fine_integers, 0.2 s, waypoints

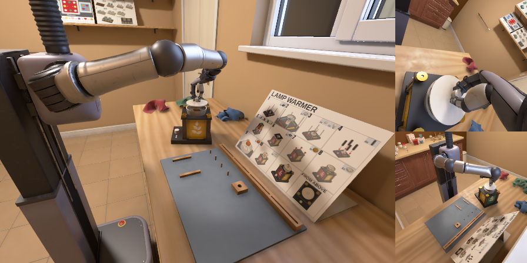R 525 38 204, -1 0 -100, -42 91 0, 9, tips 13 26 104, 21 48 105, 5 47 105, -8 36 47. Base. Camera 233 -715 458, 33 82 -47, 93 -36 2
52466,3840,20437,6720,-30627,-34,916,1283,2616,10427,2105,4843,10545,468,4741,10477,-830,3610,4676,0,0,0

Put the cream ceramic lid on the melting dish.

52400,4056,20156,6724,-30655,-76,0,1576,4578,9716,1777,3616,10038,438,4011,10115,-828,3614,4668,5,-6,0
